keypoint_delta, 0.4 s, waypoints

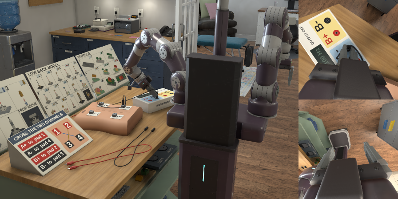R 667 546 1733, 0 100 0, 92 0 -40, 94. L 36 705 1979, 66 75 -2, -4 1 -100, 12. Base. Camera 1600, 0 35 94, 100 0 0

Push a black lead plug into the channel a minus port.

R501500498499499501499500501 L500500499498501483500499519 B500500500
